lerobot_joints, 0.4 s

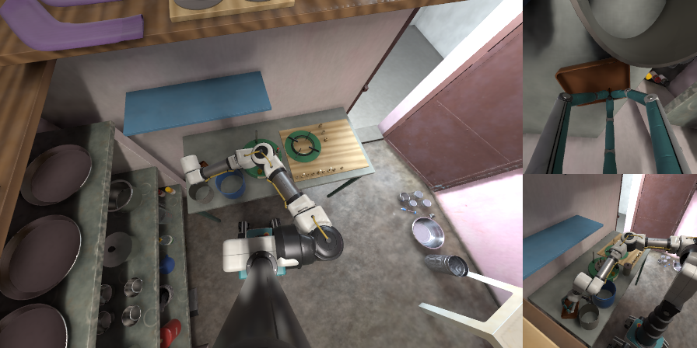R joints 85 -19 -110 78 67 -59 17, 501 380 50, 26 26 -93, -4 96 26, 4, tips 0 -8 198, 7 5 199, -7 4 198. Torso joints 378. Base. Camera 53 -5 1077, 36 -3 -93, -9 -100 0
{"j1.pos": 85.2, "j2.pos": -18.7, "j3.pos": -110.5, "j4.pos": 78.4, "j5.pos": 67.2, "j6.pos": -59.1, "j7.pos": 16.9, "grip.pos": 2, "thumb_x.pos": 0.0, "thumb_y.pos": -8.4, "thumb_z.pos": 198.4, "index_x.pos": 7.1, "index_y.pos": 4.7, "index_z.pos": 198.6, "middle_x.pos": -6.9, "middle_y.pos": 4.0, "middle_z.pos": 198.4, "t1.pos": 378.0, "forward.pos": 0.0, "left.pos": 0.0, "turn_left.pos": 0.0}

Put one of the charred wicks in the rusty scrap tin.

{"j1.pos": 85.4, "j2.pos": -18.6, "j3.pos": -110.2, "j4.pos": 78.5, "j5.pos": 67.4, "j6.pos": -59.3, "j7.pos": 16.8, "grip.pos": 3, "thumb_x.pos": 0.0, "thumb_y.pos": -9.7, "thumb_z.pos": 198.5, "index_x.pos": 8.3, "index_y.pos": 5.3, "index_z.pos": 198.6, "middle_x.pos": -8.1, "middle_y.pos": 4.6, "middle_z.pos": 198.4, "t1.pos": 378.0, "forward.pos": -0.1, "left.pos": 0.1, "turn_left.pos": 0.0}
